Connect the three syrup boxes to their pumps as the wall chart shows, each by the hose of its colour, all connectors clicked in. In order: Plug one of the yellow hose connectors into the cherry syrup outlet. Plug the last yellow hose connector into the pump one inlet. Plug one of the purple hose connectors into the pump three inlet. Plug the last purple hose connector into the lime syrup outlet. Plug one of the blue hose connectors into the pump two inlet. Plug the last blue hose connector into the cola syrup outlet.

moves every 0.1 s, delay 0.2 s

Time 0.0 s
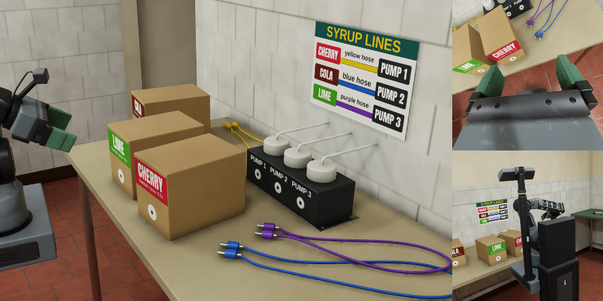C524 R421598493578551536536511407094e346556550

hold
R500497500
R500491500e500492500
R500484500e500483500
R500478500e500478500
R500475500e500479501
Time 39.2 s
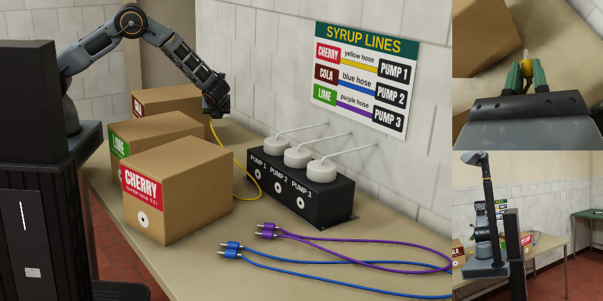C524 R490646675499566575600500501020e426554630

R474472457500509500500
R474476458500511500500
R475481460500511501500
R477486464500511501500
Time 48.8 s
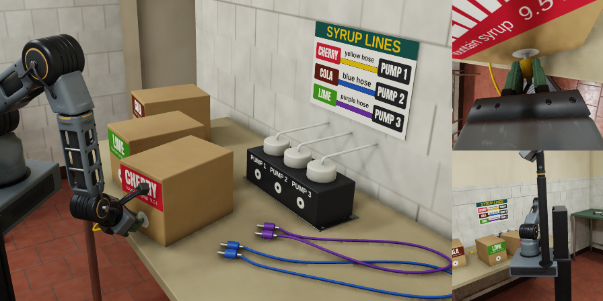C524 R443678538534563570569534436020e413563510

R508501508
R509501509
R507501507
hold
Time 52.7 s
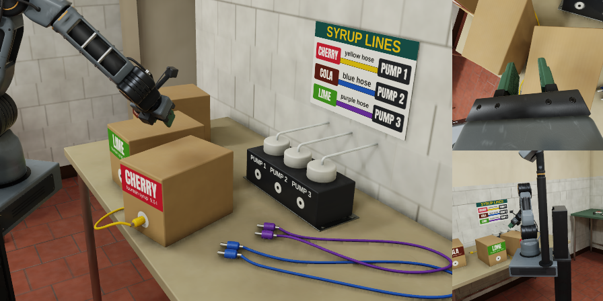C524 R460619579520568571591513462036e384532542

R520507551500494494500
R518506544500496495500
R515506537500497496500
R512505529500498497500
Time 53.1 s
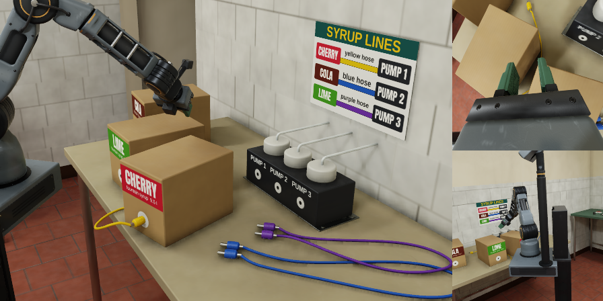C524 R471621605517568572596505473036e396539553

R509504522500499497500
R506503514
hold
hold
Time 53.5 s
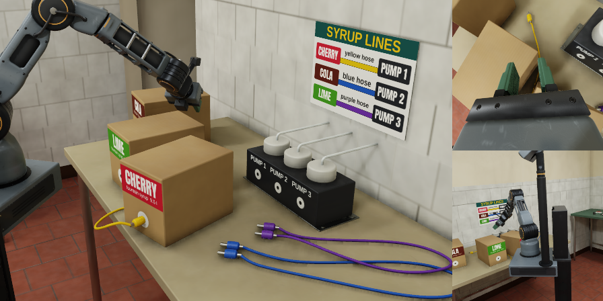C524 R475622616518567572597501475036e400542557

hold
hold
B500500501
B506500505
B518500514
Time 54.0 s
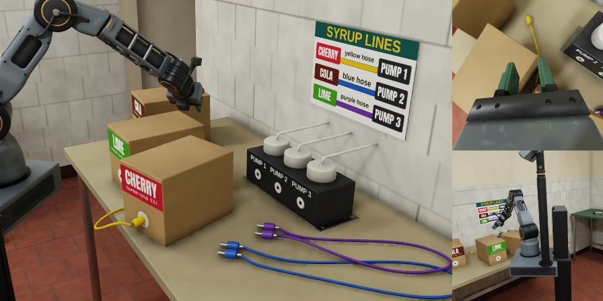C524 R476623617518567572597500475036e400543557

B532501524
R500502504 B543501534
B552502540
B559502544
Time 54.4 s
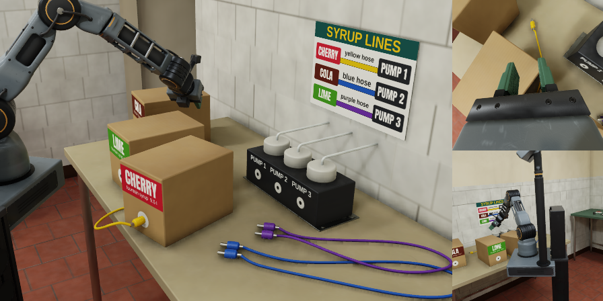C524 R473623632515567573598500480036e401543572

B563503547
R499500502 B564503547
B562503546
B557502541
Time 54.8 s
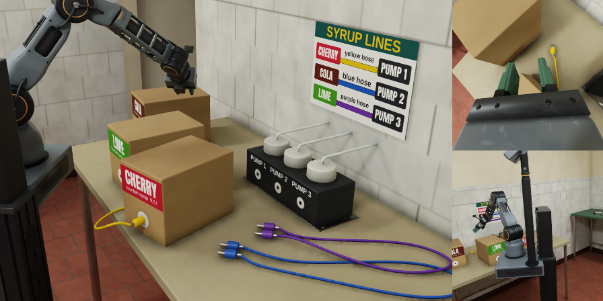C524 R463623673505567574600500493036e398543605

R500500499 B549502536
B539501529
B528501519
R501499498 B515501509
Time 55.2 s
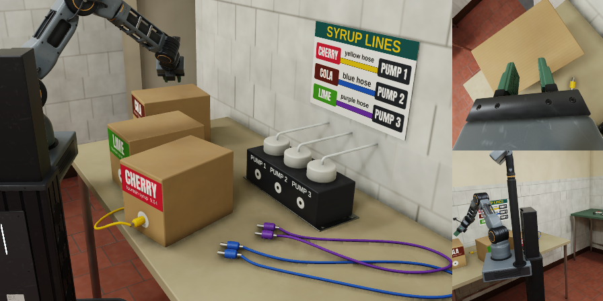C524 R448623709496567574600500506036e393543630

R502499498
hold
hold
hold
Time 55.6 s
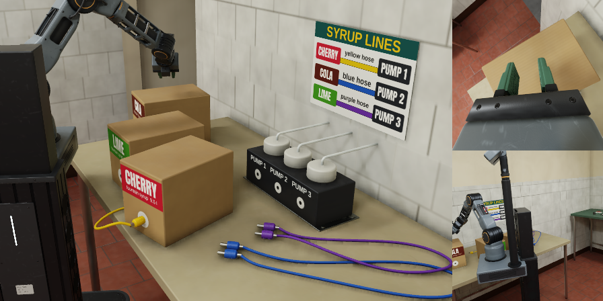C524 R445623716494567574600500508036e392543635

hold
hold
hold
R501500500 B500500500
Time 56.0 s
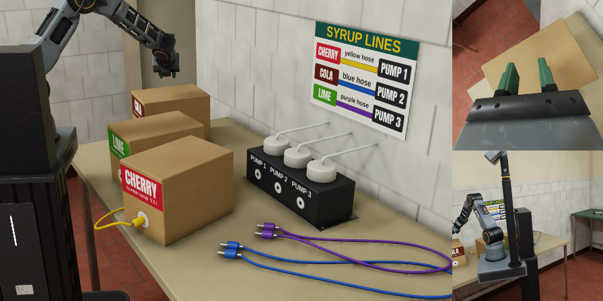C524 R445623716494567574600500508036e392543635

R509502496499501500500
R518504492497502500500
R527507488495503500500
R535508484494504500500
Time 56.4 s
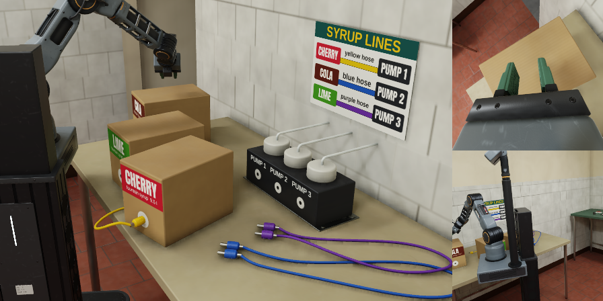C524 R447624714495568573600500507036e393543635

R542513478493505500500
R547518474492506500500
R546524472492507501500
R542529471492508501500
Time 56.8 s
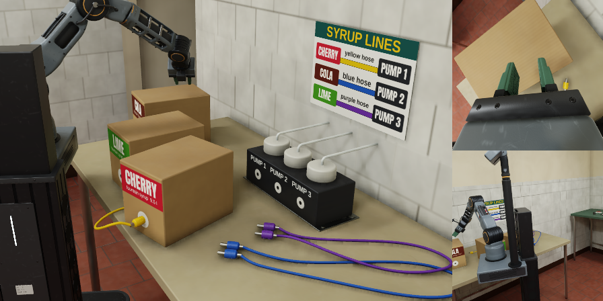C524 R466629705499576565600501500036e403550634

R538536471491508500500
R534541472490507500500
R530546474491506500500
R527549475491505500500
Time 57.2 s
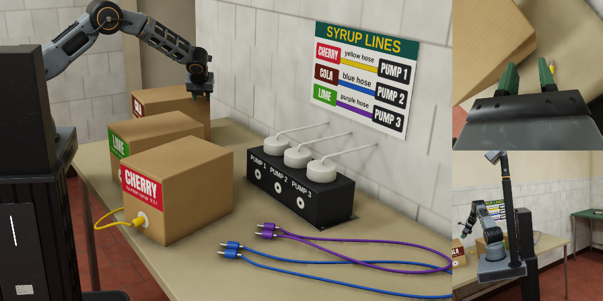C524 R482644692504584555599502489036e413561633

R522549480492503500500
R518546485493502500500
R512541491494501499500
R508535495495500499500
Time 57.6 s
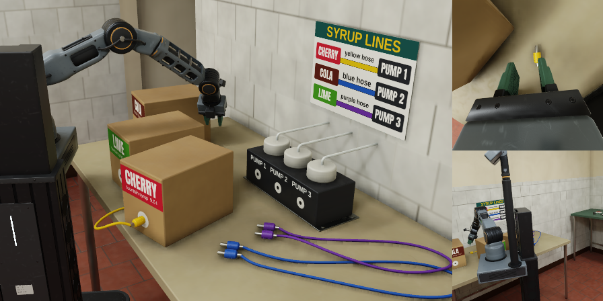C524 R491662683506589545599502484036e420572632

R504526499496500500500
R502519501
R501510501499500499500
hold
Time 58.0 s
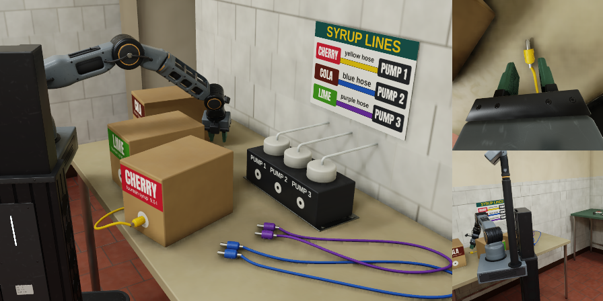C524 R494676681506592539599501484036e425584634

R499500500
hold
R500501500
R500507501
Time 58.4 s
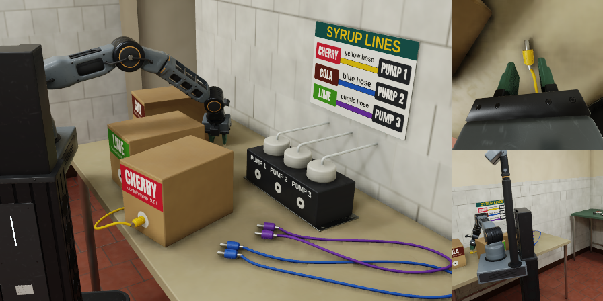C524 R494678682507592539599500484036e425586634

R500513502500501500500
R500517502
R500518502501502500500
R500516502
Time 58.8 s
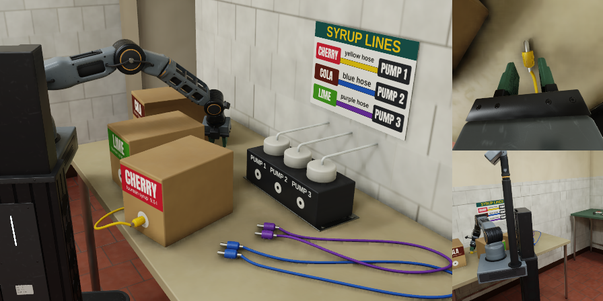C524 R494682682507592538599500483036e425590635

R500514502
R500511501
R500508501
R501504501
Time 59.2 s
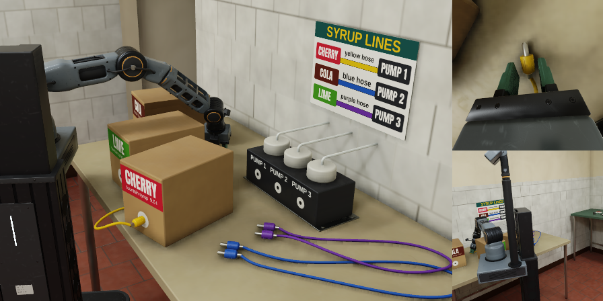C524 R494689683507592539598500481036e426595635

hold
R500501500
R500501500500500500463
hold
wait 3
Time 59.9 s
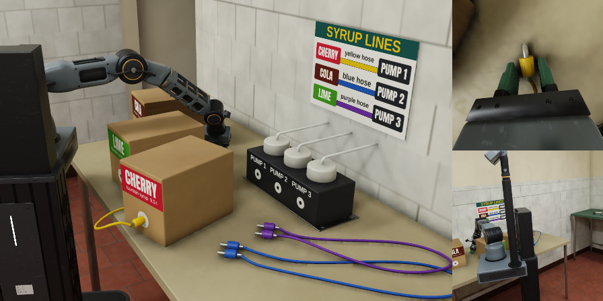C524 R494689683507592539598500482036e426596635

hold
hold
hold
R500500500
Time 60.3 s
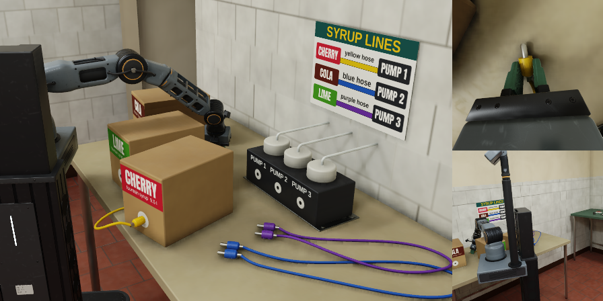C524 R494689683507592539598500481020e426596635

R500496499
R500490498
R500484498
R500480497
R499479497
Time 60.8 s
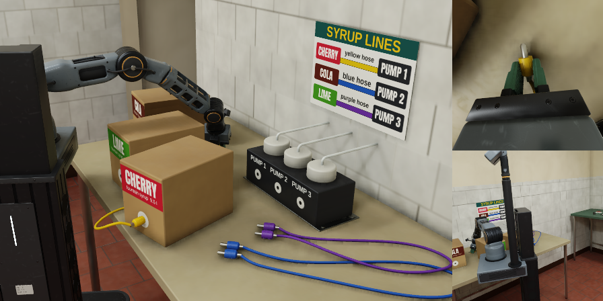C524 R494687682508592539598500481020e426594635

R499481497
R500488498
hold
R500500500
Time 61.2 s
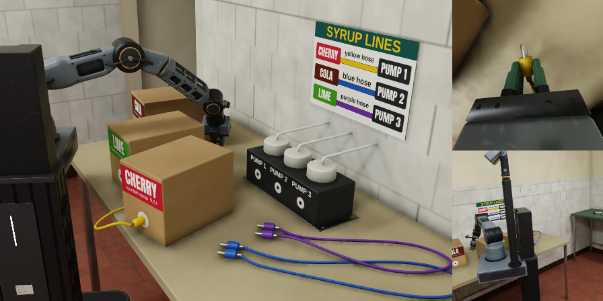C524 R494679681508592539598500481020e425587634

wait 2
R500498499500502501500
R501496498501505502500
R502494497502509502500
R502492497504512503500
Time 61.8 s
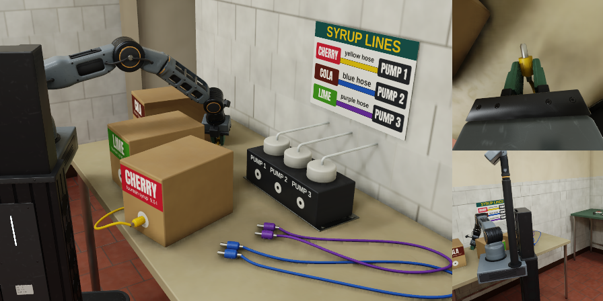C524 R494678681507592539598501479020e425586634

R504488496505515504500
R505486494506519505500
R506486494506521506500
R506485494507522507500
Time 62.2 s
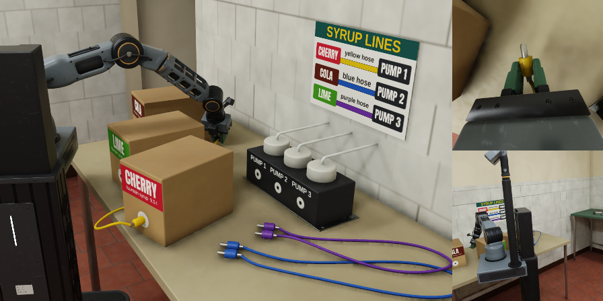C524 R495675680510590542593506464020e425583632

R507485494508522507500
R508486493508523507500
R508487493508522507500
R508488494508522507500
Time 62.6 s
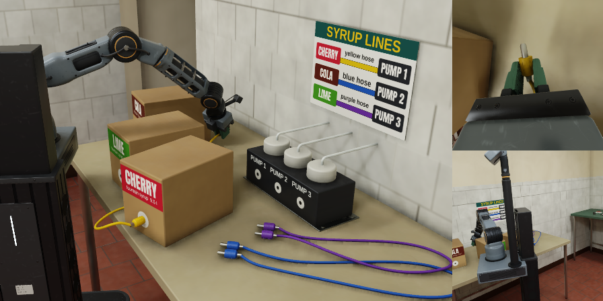C524 R498668677518586548573522435020e423576629

R508489494509522507500
R508490494509522508500
R508492494509522508500
R508492494509521508500
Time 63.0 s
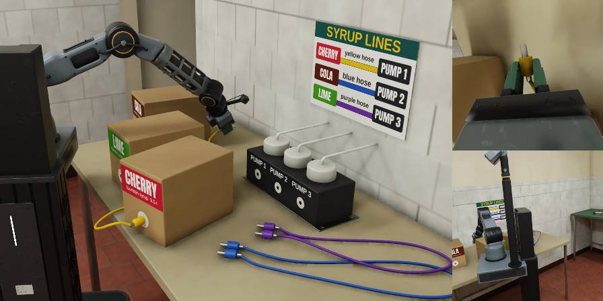C524 R502663674525582552545537419020e423573626

R507493493509521508500
R508494493510521509500
R508495494510521509500
R507496494510521509500
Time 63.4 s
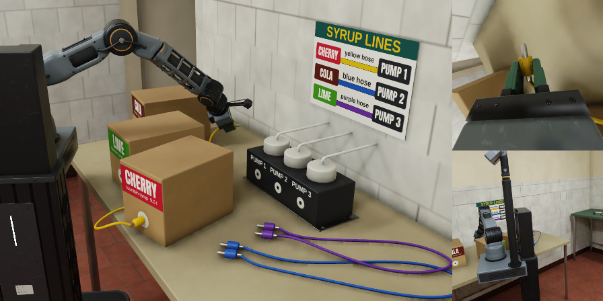C524 R505660671533578553512552416020e423571625

R507496494510521509500
R507496493511521509500
R507496493511521509500
R507497493511520509500
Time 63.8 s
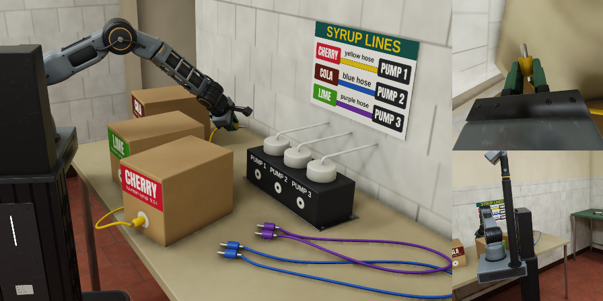C524 R508658668540574554479564426020e423570623

R506497493511520509500
R506497493511520509500
R507496493512520509500
R507497493512520509500
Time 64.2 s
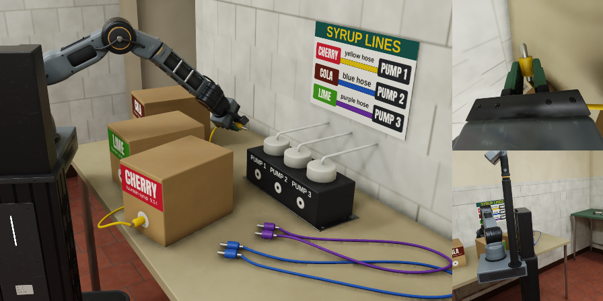C524 R511656665547571553451571449020e422569622

R507497492512520509500
R506496493513519509500
R506495493513519509500
R507495492513519509500
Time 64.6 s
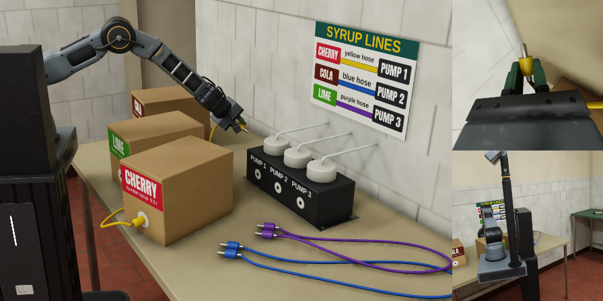C524 R514655662552568551433570475020e422569621

R507494492514519508500
R507494492514519508500
R507493492514519508500
R507493492514519508500
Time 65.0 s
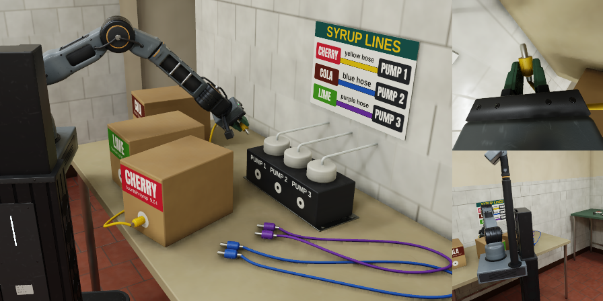C524 R516653659558565549422562510020e422568620

R506493491514519508500
R506493491514518508500
R507492491514518507500
R507491492514517507500
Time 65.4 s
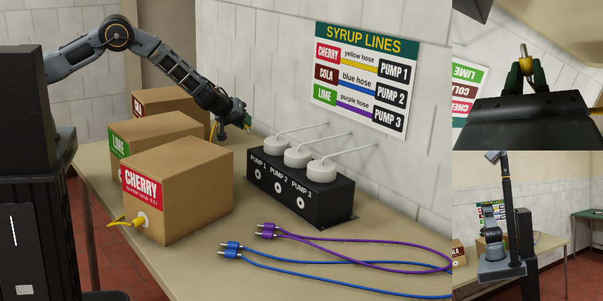C524 R519650655565562545424547544020e422567619

R506491492513515506500
R505492493511513505500
R504494494508511504500
R503495496506508503500
